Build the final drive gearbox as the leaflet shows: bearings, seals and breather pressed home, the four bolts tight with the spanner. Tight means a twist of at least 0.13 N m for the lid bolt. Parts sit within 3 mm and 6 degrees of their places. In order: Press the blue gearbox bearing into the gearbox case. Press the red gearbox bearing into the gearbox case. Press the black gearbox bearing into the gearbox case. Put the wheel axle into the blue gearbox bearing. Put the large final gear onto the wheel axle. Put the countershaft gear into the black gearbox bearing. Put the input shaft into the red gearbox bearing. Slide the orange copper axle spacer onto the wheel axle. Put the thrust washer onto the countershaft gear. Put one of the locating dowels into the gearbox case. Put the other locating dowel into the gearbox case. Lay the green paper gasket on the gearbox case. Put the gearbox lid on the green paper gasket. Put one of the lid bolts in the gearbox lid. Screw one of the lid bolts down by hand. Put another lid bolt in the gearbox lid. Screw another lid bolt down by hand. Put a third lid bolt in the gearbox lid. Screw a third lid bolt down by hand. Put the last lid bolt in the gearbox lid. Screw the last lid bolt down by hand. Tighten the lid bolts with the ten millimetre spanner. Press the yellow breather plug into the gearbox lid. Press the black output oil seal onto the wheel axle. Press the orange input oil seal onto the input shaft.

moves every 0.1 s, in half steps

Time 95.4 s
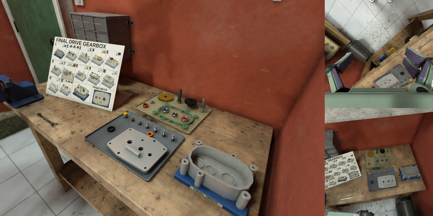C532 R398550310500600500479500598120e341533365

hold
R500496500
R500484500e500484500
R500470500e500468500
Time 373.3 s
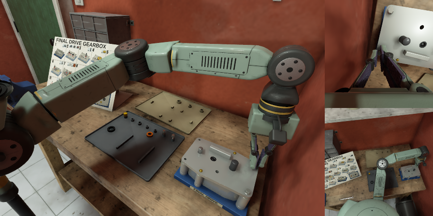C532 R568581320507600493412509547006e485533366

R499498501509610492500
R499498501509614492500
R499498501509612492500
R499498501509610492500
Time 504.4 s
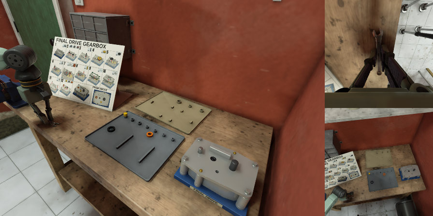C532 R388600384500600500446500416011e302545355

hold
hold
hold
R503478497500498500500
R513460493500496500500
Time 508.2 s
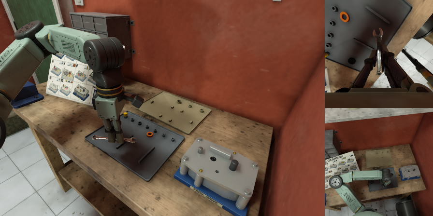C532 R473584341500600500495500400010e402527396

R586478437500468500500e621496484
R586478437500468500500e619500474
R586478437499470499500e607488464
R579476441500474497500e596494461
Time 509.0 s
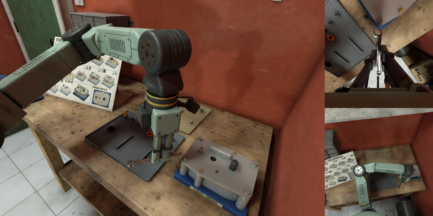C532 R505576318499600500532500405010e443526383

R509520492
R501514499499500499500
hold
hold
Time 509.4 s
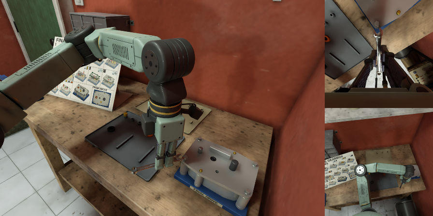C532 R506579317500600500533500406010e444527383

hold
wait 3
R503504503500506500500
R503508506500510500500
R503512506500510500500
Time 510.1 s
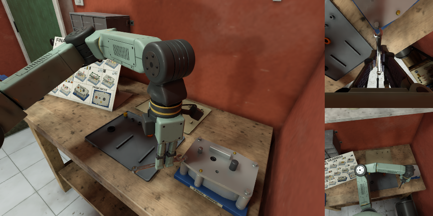C532 R506580318500600500529500404010e444528383

R501512501500506500500
R500508500
hold
hold
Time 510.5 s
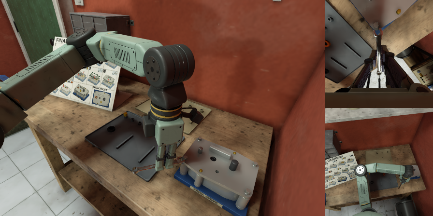C532 R506582318500600500527500404010e445529384

hold
hold
R503498500501502501500
R504498501
R504500501500500500500
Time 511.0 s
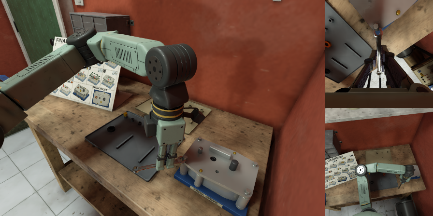C532 R507581318499600500526500403010e445529383

hold
R501500501
R503498503
hold
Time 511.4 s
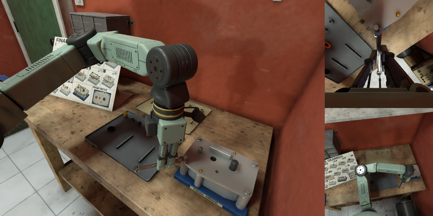C532 R508581318500600500526500403010e445529383

R504500501
R506500503
R507500504
R507500504
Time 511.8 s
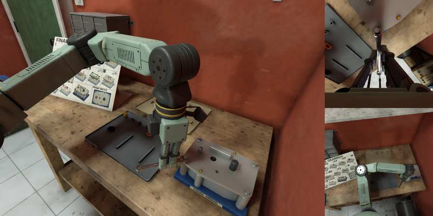C532 R509581319500600500526500403010e445529383

R506500503
hold
hold
hold
R498500507500512500500
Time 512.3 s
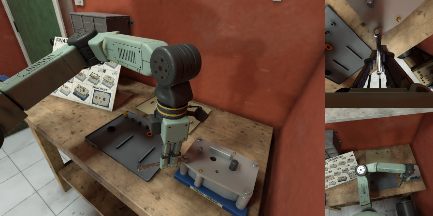C532 R509581319500600500526500403010e446529383

R497500511500524500500
R498500513500526500500
R498500513500528500500
R498500513500528500500
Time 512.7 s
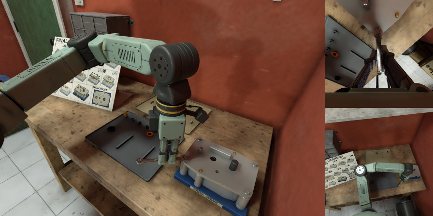C532 R509581322500600500507500400010e445531384

R500500514500528500500
R500500514501528499500
R501500513501526499500
R501500507500516500500
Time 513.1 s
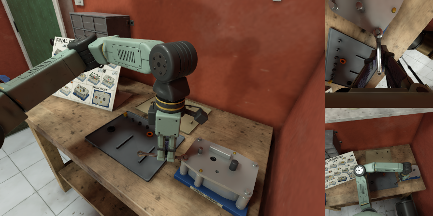C532 R509581325500600500487500401010e444533386

hold
hold
R500500500500496500500
R500500497500492500500
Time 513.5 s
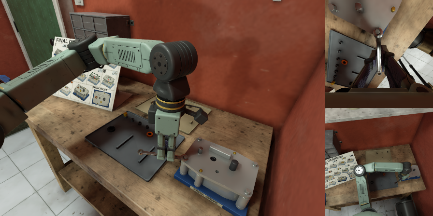C532 R509581325500600500485500401010e444534386

hold
hold
R500500500500498500500
hold
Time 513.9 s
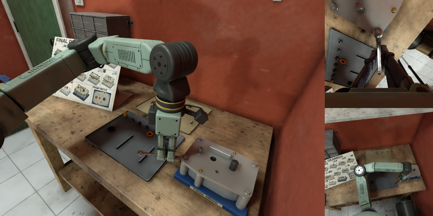C532 R509581324500600500488500401010e444533386

hold
R500482500
R503464497
R514466486500496500500
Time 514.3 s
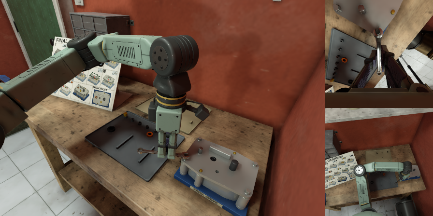C532 R509578324500600500489500401010e444531385

R530480471500494500500
R550496451501490499500
R565506435501484499500
R575504428500482500500
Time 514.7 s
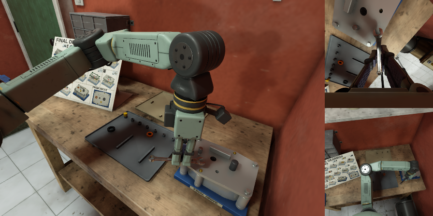C532 R519576314499600500497500400010e455528376

R576498427500480500500e572504428
R569496433500480497500e562502429
R559500443500484497500
R545510460500488497500
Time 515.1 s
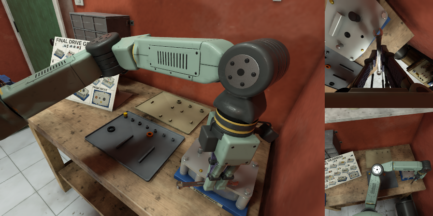C532 R535575300499600500511501401010e469528360

R529522475500492497500
R513528488
R503526497500498500500
R500516500
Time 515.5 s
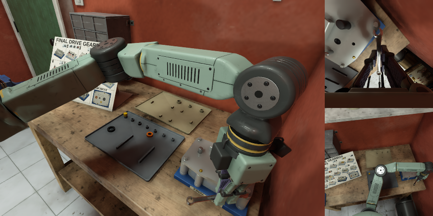C532 R538580297500600501514501401010e472531357

hold
hold
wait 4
R501500501500502500500
R504500504500504500500
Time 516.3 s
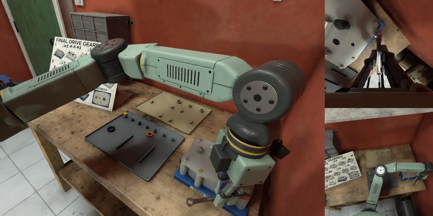C532 R538581297500600501514501401010e472531357

R504500504500504500500
R503500503
R504500501
hold
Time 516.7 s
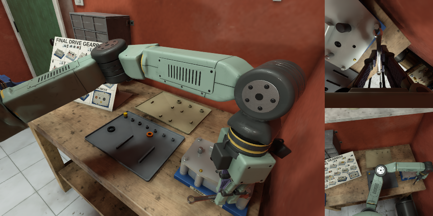C532 R539581298500600501512501401010e472531357

R504500501
hold
R504500501
R506500503
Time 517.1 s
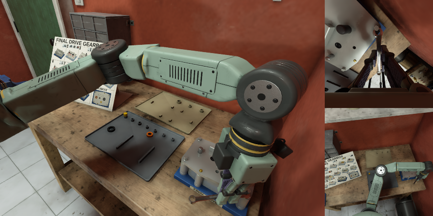C532 R540581298500600501512501401010e473531356

R507500504
R507500504
R506500503
hold
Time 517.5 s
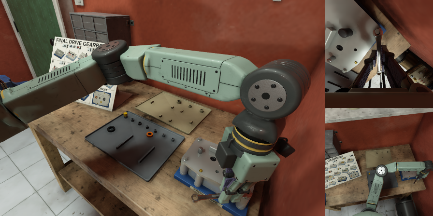C532 R542581298500600500512500401010e473532356

R501500501
hold
hold
R498500507500512500500
R498500513500524500500
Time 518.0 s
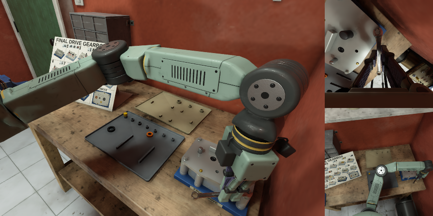C532 R542581299500600500505500400010e473532356

R498500513500526500500
R498500513500526500500
R500500514500528500500
R501500513501528501500
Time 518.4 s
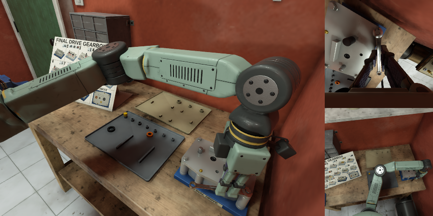C532 R542581302500600500485500401010e472533358

R503500514501528501500
R501500513501526499500
R500500508501516499500
hold
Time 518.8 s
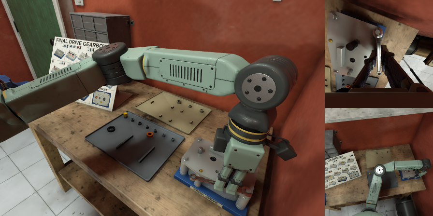C532 R542581304500600500470500405010e472534359

hold
R500500500500496500500
R499500496500490500500
R499500499
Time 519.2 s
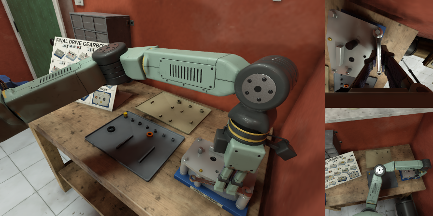C532 R542581303500600500474500403010e472534359

hold
hold
R500478500
R504458504501502501500
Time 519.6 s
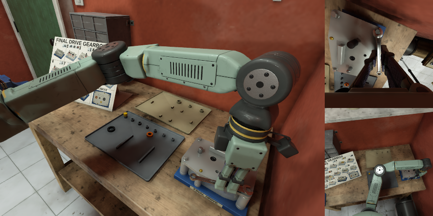C532 R542578304500600500474500404010e472533359

R517456523500518500500
R530468543500536500500
R541484569503548503500
R546492586506558506500
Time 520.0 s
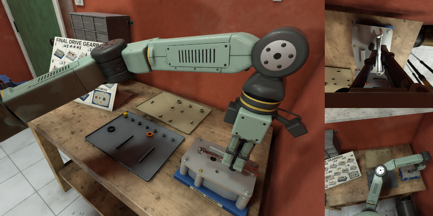C532 R549572315498600501447500415010e472531357

R545496590505560509500
R541502583505556509500
R534516564506546506500
R523530539503532503500
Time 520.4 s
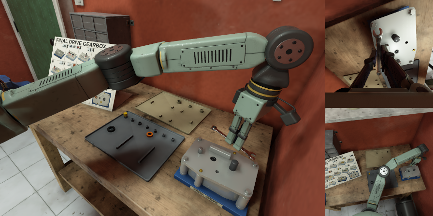C532 R557574332493600506419498441010e476533352

R512534519501516501500
R506532506
R501518501
hold
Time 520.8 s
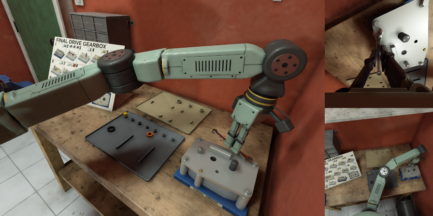C532 R558580333493600506417498445010e477536352

R499500499
hold
hold
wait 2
R501502499499502499500
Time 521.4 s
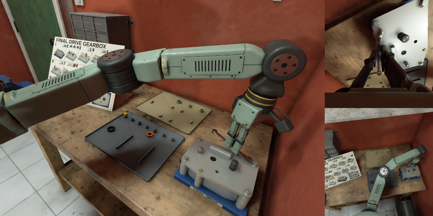C532 R558580333493600506417498445010e476536352

R503502497499504499500
R501502496
hold
R500500500
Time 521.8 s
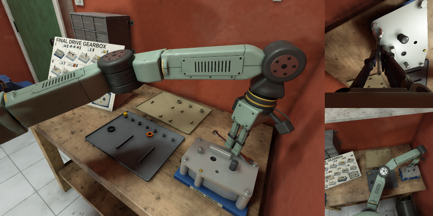C532 R558580332494600506416498446010e476537352

hold
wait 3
R501500499
R503498497
R503500497
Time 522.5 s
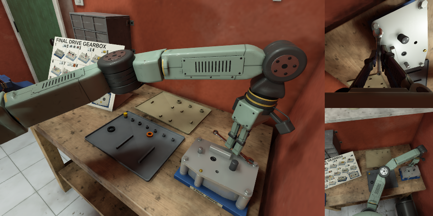C532 R558580332494600506416498446010e477537352

R503500497
hold
R503500497
R503500497
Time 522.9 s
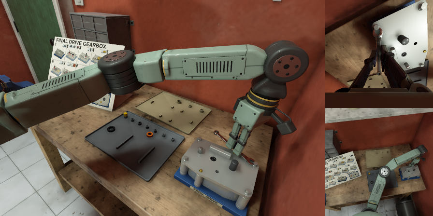C532 R559580332494600506416498446010e477537351

R503500497
R504500496
R506500494
R506500494
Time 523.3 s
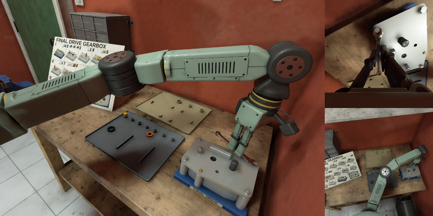C532 R560580331494600506416498446010e478537349

R504500496
hold
hold
hold
R504500501500510500500
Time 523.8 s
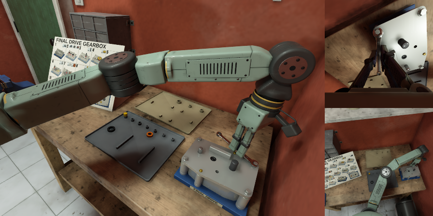C532 R561580330494600506416498446010e478537349

R507500504500522500500
R511500506500528500500
R511500506500530500500
R511500503501528499500
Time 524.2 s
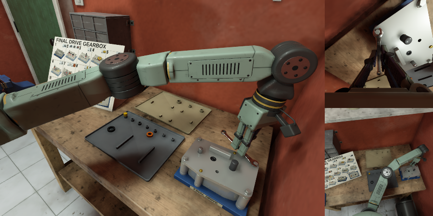C532 R563580332495600506407497463010e479537347

R511500503501528499500
R511500503500528500500
R511500503500526500500
R508500500500518500500
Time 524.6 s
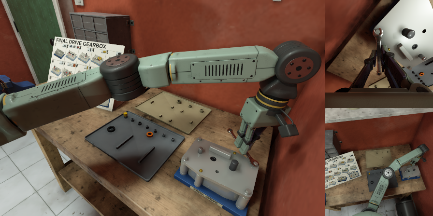C532 R565580332496600508402498482010e480537344

hold
hold
R497502500499496499500
R496500499500490500500
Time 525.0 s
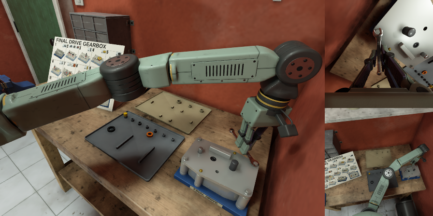C532 R565580332497600507401498484010e480537345

hold
hold
hold
R500482500
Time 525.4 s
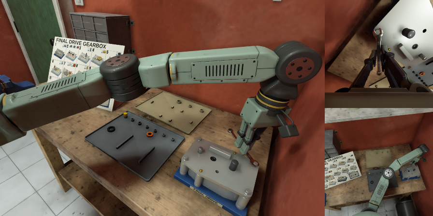C532 R565580332496600508402497481010e480537344

R496466501499498499500
R483462505500490497500
R466474513500478497500
R443492522493464496500
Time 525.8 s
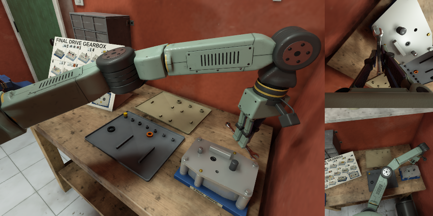C532 R561573333497600508404500472010e477533349

R425504523490454496500
R409506527490446496500
R402504528492442497500
R402498533494444500500
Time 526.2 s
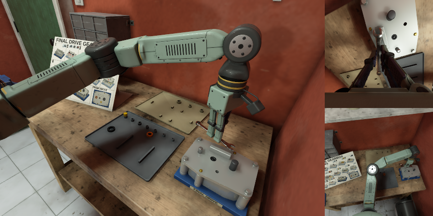C532 R542574339501600502422502438010e461533372

R404496539496446501500
R410496539499450501500e421496559
R427500534500458503500
R449518524500470503500
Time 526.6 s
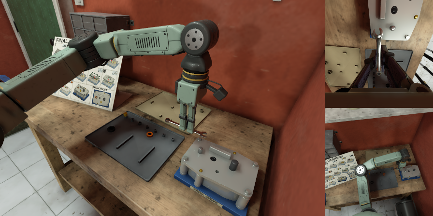C532 R524574346501600501449501414010e444531385

R467534515499482501500
R486536508499492501500
R497528503
R500514500
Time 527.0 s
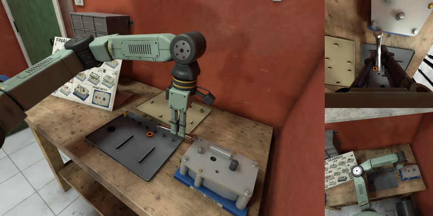C532 R519581349500600500456500410010e439534389

R500504500
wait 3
R500500500
hold
hold
R503500503500502500500
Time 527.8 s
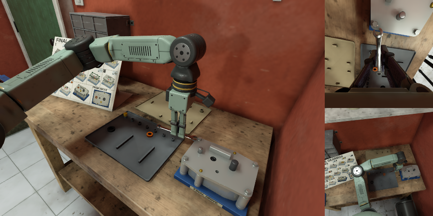C532 R519581349500600500456500410010e439535389

R506500503499504501500
R506500503499504501500
R501500501
hold
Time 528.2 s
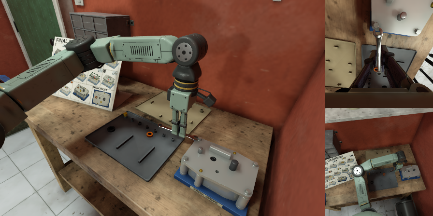C532 R520581349500600500454500411010e440535388

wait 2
R501500499
hold
R504498499501502501500
R506498500
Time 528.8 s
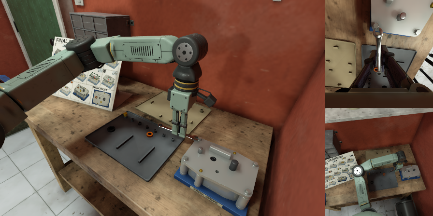C532 R520581349499600500453500412010e441535388

hold
R503500500
hold
R504500499
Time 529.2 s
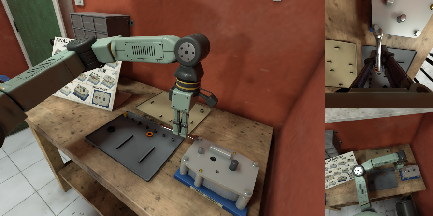C532 R521581349499600500453500412010e441535388

R504500499
R507500499
R507500499
R509500497
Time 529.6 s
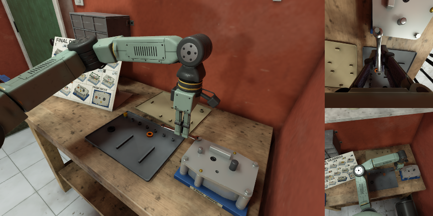C532 R523581349499600500453500412010e443535387

hold
hold
hold
R503500506499512499500
